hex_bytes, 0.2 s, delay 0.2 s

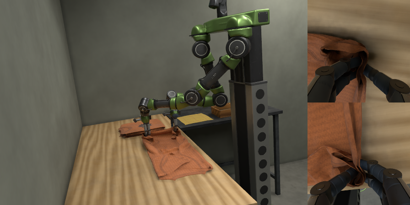R 82 589 1845, -6 100 -2, -15 1 99, 0, tips 0 -8 145, 12 5 147, -12 4 147. L -116 590 1804, 1 100 0, -20 0 98, 0, tips 0 11 145, 12 -4 146, -12 -4 148. Base. Camera 646, -2 20 98, 99 12 0

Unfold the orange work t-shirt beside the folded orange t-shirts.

8018818417FA7E07DCFFF8008008008008008008008008008058848477C5811800FFF800800800800800800800800800800800800
